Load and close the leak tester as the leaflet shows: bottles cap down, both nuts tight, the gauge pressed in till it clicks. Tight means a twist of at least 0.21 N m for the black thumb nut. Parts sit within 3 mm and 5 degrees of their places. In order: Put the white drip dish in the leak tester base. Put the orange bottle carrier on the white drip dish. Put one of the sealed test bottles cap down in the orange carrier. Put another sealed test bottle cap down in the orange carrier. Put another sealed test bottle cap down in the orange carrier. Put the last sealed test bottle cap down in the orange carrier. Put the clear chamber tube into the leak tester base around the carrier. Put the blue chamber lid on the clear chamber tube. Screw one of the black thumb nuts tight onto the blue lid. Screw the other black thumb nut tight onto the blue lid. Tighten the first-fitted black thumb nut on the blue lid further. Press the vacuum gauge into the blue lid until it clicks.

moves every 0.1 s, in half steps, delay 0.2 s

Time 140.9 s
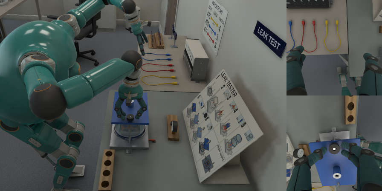C535 R497650428501600501400501493036t500473646i512526646m488526646e445597374 L510640560538593497493500400126t500584640i512417642m488418641e449590626

R500498500498380500500
R500500500498384500500
R500500500500382500500
R500500500500380500500e498498500
R500500500498382500500
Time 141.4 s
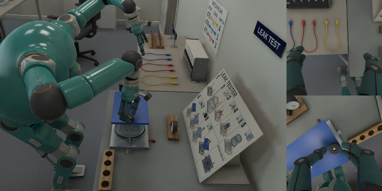C535 R497650428501600501463501407036t500473646i512526646m488526646e445598374 L510640560538593497493500400126t500584640i512417642m488418641e450590626

R500500500498382500500
R500500500500382502500
R500500500500380502500
R500500500500382500500e500500500
R500500500500382500500
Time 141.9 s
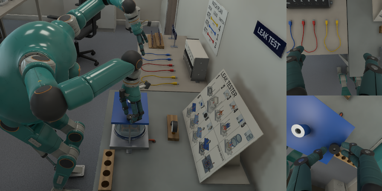C535 R497650428500600501568500427036t500473646i512526646m488526646e445598374 L510640560538593497493500400126t500584640i512417642m488418641e450590626

R500500500498382500500
R500502498498382500500
R500500500500380500500e498496500
R500500500500390500500
R500498500500432500500
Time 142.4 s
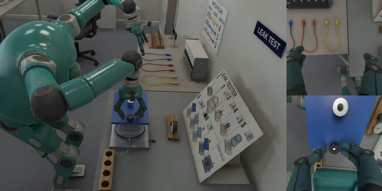C535 R497650427501600501596499530036t500473646i512526646m488526646e445599373 L510640560538593497493500400126t500584640i512417642m488418641e450590626

R500500500
hold
hold
Rt500504500i500497500m500496500
R500502500t500505500i500491500
R500502500500502500500t500505500i500496500m500496500
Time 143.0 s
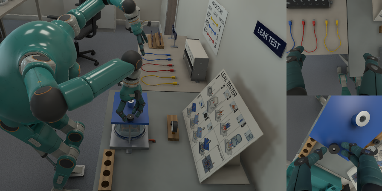C535 R497650428501600501576499566036t500473646i512526646m488526646e445599373 L510640560538593497493500400126t500584640i512417642m488418641e450590626

R500500500500506500500t500505500i500496500m500496500
R500500500500510500500t500501500i500496500m500496500
R500500500500522500500i500499500m500499500
R500500500500556500500t500505498i500499499m500498499
R500500500500590500500t500511496i500495498m500494498
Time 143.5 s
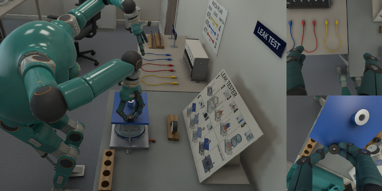C535 R497650428501600501580499560025t500478646i512519646m488520646e445599373 L510640560538593497493500400126t500584640i512417642m488418641e450590626

R500500500500608500500t500517494i500490497m500490497
R500500500500610500500i500490497m500490497
R502500500500610500500i500489497m500490497e498494500
R502500500500610498500t500515494
R502498500500610498500
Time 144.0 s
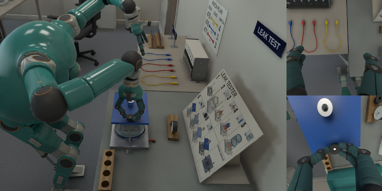C535 R497650428500600501597500477021t500480645i512518646m488518646e445599373 L510640560538593497493500400126t500584640i512417642m488418641e450590626

R502498500502610500500
R502500498502612500500
R500500498500612500500e496490500
R500498498500612500500
R500498498500610500500
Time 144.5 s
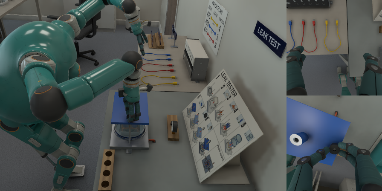C535 R497650428500600501539501408020t500480645i512518646m488518646e445598374 L510640560538593497493500400126t500584640i512417642m488418641e450590626

R500500498500610500500
R500500498500610500500
R498498498500612500500
R498498498500612500500
R498500500500610500500
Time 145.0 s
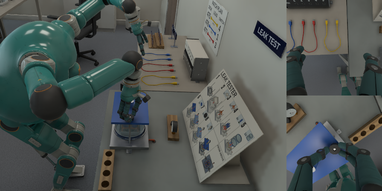C535 R497650428500600501432501427020t500480645i512518646m488518646e445597374 L510640560538593497493500400126t500584640i512417642m488418641e450590626

R498498500500608500500e498494500
R498498500500610500500
R498498500500610498500
R498498500500610498500
R498498500502610500500
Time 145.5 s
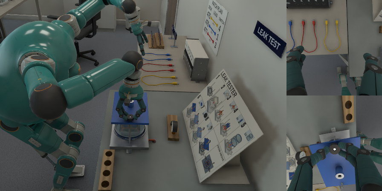C535 R497650427500600500402500522020t500480645i512518646m488518646e445597374 L510640560538593497493500400126t500584640i512417642m488418641e450590626

R498498500502608500500e496492500
R498498502500610500500
R498498502500610500500
R498498502500610500500
R500498502500610498500
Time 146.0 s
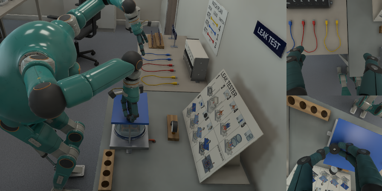C535 R497650427500600500469500595020t500480645i512518646m488518646e444596374 L510640560538593497493500400126t500584640i512417642m488418641e450590626

R500498502500604498500
R500498502502566500500
hold
hold
hold
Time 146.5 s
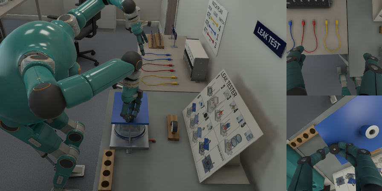C535 R497650427500600501548499588020t500480645i512518646m488518646e444596374 L510640560538593497493500400126t500584640i512417642m488418641e450590626

Rt500508497i500494498m500495498
Rt500501500i500499500m500499500
Rt500499500i500502500m500502500
Rt500498500i500503500m500503500
Rt500497500i500504500m500504500
Rt500496499i500506500m500505500
Rt500496499m500505500
Rt500498500i500504500
hold
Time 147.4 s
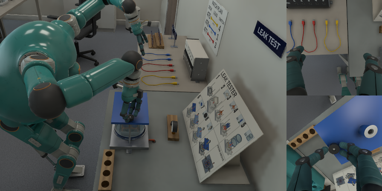C535 R497650428500600501548499588030t500475645i512522646m488522646e444596374 L510640560538593497493500400126t500584640i512417642m488418641e450590626

hold
R500488500
R502466500500498500500e500488504
R514458507498486500500e515486511
R533466520498468500500
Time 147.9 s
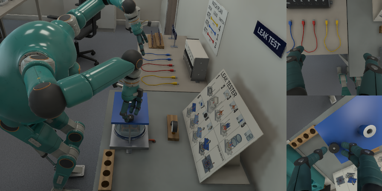C535 R497648428500600501547499588035t500473645i512526646m488525646e444596374 L510640560538593497493500400126t500584640i512417642m488418641e450590626

R556482535500446500500
R575498544500422500500
R581510549500406500500
R579516547500398500500
R573522544498396500500e561516554
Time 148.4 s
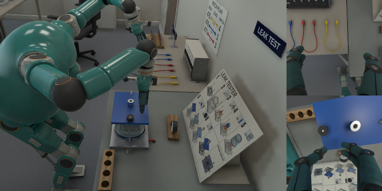C535 R511642436500600501499499600035t500473645i512526646m488525646e456595381 L510640560538593497493500400126t500584640i512417642m488418641e450590626

R571524542498396498500e555516555
R571526542500394498500e552516557
R569530542500394500500
R569540542500396500500
R571552544500396500500
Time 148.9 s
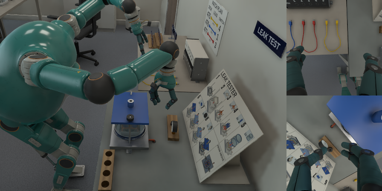C535 R531648448500600501416500555035t500473645i512526646m488525646e474600397 L510640560538593497493500400126t500584640i512417642m488418641e450590626

R562562538500410498500
R546570527500432498500
R527560514500458498500
R512536507500480498500
R502516502
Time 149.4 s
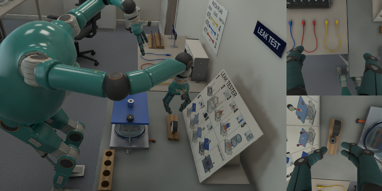C535 R547664457500600500402500478035t500473645i512526646m488525646e485610414 L510640560538593497493500400126t500584640i512417642m488418641e450590626

R500508500500498500500
hold
hold
hold
hold
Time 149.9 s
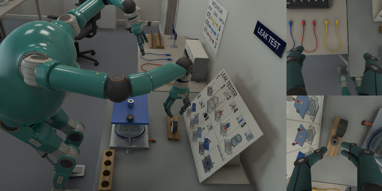C535 R548668458500600500404500473035t500473645i512526646m488525646e486612416 L510640560538593497493500400126t500584640i512417642m488418641e450590626

R500524500t500499500i500501500m500502500
R498548502
R498560502
R500554500t500499500
R500540500500500498500
R500524500
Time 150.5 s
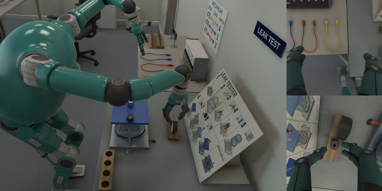C535 R548678458500600500404500473037t500472645i512527646m488527646e486616416 L510640560538593497493500400126t500584640i512417642m488418641e450590626

R500512500
R500506500
hold
hold
hold
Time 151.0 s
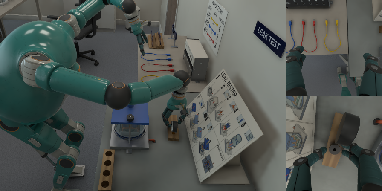C535 R548683458501600500404501473038t500472645i512527646m488527646e486620416 L510640560538593497493500400126t500584640i512417642m488418641e450590626

Rt500505500i500496500m500496500
hold
Rt500505500i500496500
Rt500505500i500496500m500496500
Rt500505500i500496500m500496500
Rt500505500i500496500
Rt500500501i500499500m500496500
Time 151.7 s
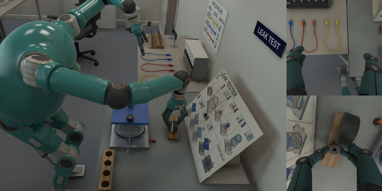C535 R548683458501600500404501473028t500478645i512522646m488523646e486620415 L510640560538593497493500400126t500584640i512417642m488418641e450590626

Rt500499500i500501500m500496501
Rt500502499i500499500m500501500
Rt500509497i500494499m500497499
Rt500514495i500491497m500494497
Rt500511497i500492498
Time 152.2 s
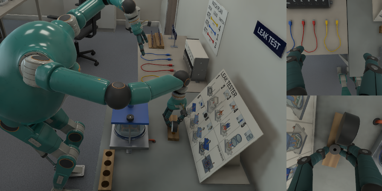C535 R548683458501600500404501473024t500479646i512521647m488520647e486620415 L510640560538593497493500400126t500584640i512417642m488418641e450590626

R498488504t500511496i500491497m500492497
R497466510i500490497
R488444531
R475432558m500492498
R463424576t500512496
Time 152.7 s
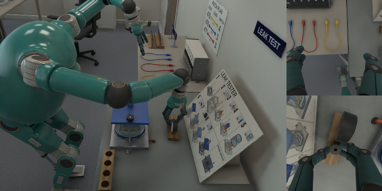C535 R547679459501600500404501473021t500482645i512520647m488520646e486618416 L510640560538593497493500400126t500584640i512417642m488418641e450590626

R453422581500498500500m500491497
R448430571500474500500t500512495i500489496
R453442551500434502500m500490497
R458452535500406502500t500513495i500488496
R461460524500396502500t500514494m500489496
